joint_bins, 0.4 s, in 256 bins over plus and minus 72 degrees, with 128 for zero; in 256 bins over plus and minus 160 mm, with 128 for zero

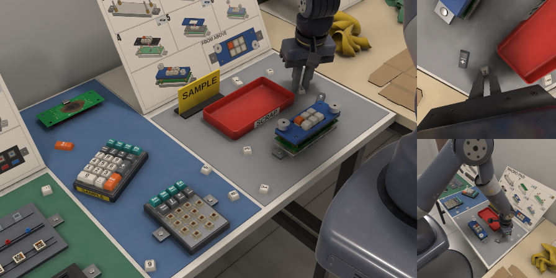R joints 33 53 94 -1 27 4, 445 -250 820, 9 -7 -99, 59 81 0, 14. Torso joints 539. Base. Camera -10 604 1477, 49 -57 -66, -76 -65 0

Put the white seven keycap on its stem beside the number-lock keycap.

127 120 131 131 133 118 25 128 128 128 128
